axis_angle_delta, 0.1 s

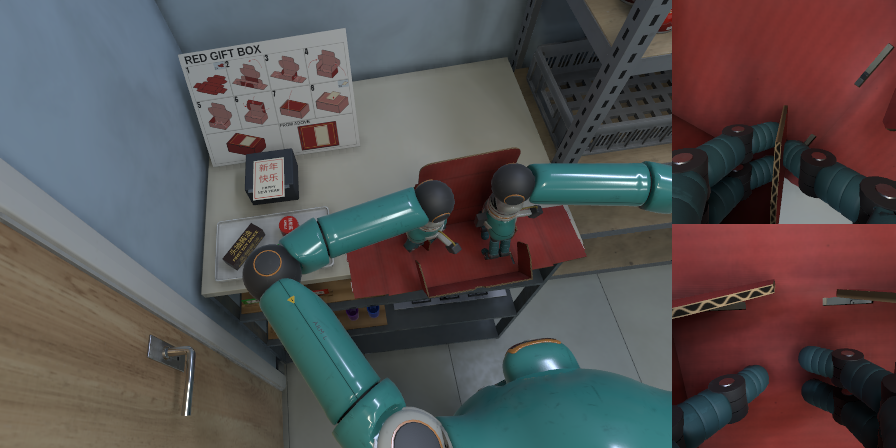R 449 -15 18, 0 0 -100, -100 -7 0, 19, tips 0 -18 144, 12 17 145, -12 18 145. L 467 128 36, 17 0 -99, -54 83 -10, 0, tips 0 6 144, 12 -8 147, -12 -8 146. Base. Camera 42 249 929, 48 7 -87, -8 -99 -12

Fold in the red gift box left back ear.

right position: 0.0 -0.1 0.1; rotation: -0.47 0.85 -0.22 0.3; gripper: 2.6; thumb: 0.0 -0.4 0.1; index: 0.0 0.4 0.1; middle: 0.0 0.3 0.1
left position: 0.2 0.2 -2.2; rotation: 0.22 0.95 0.22 0.9; thumb: 0.0 -1.3 -0.7; index: 0.0 1.3 -0.6; middle: 0.0 1.0 -0.4
base: 0.0 0.0 0.0
